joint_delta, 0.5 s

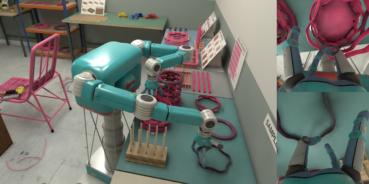R joints 87 14 -84 27 -83 79 5, 618 -120 51, 0 1 -100, -91 -42 0, 18, tips 0 -16 123, 94 0 110, 0 16 123, -94 0 110. L joints 87 35 -71 135 -89 91 79, 251 73 145, 0 0 -100, 79 -62 1, 0, tips 0 5 122, 75 0 122, 0 -4 122, -75 0 122. Torso joints 417. Base. Camera 680 -919 880, -39 74 -54, 88 47 2

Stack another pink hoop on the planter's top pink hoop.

R500500500500500500500501t500500500i502500498m500500500r498500498 L483499480505467492501500t500480485i500500500m500529475r500500500 B500500500
